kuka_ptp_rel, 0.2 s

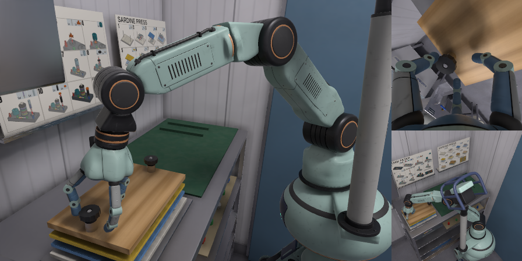R joints -49 38 67 -8 59 -156, 433 495 1042, 15 14 -98, -87 -45 -19, 70, tips 0 -46 147, 36 21 146, -36 21 147. Torso joints 280. Base. Camera 123 815 1381, 31 -88 -36, -94 -35 4

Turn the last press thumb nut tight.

PTP_REL {A1 -0.06, A2 0.01, A3 0.00, A4 -0.05, A5 0.00, A6 0.08}
GRIP(65.5)
SET_thumb({thumb_x 0.0, thumb_y 2.2, thumb_z -0.5})
